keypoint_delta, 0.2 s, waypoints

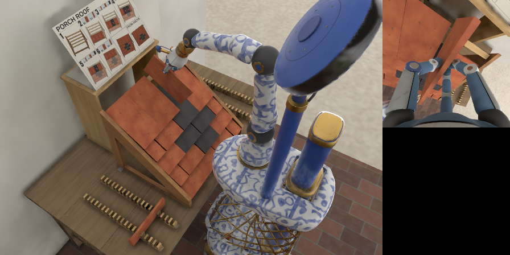R -115 981 1139, -44 85 29, 54 -1 84, 3, tips 0 -17 146, 6 4 145, -4 4 147. Base. Camera 2173, -1 78 63, 100 1 0

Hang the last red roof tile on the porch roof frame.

R493518506481500471517500528t500530481i467481467m535479463 B500499500
